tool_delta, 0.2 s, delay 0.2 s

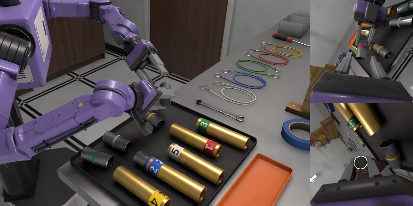R 28 451 688, 65 42 63, -57 82 3, 35. L 2 428 771, 50 40 -77, -60 80 2, 55. Camera 553, 0 56 83, 100 0 0

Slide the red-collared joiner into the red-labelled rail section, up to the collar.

R500500500500500500490 L499502536500501500500
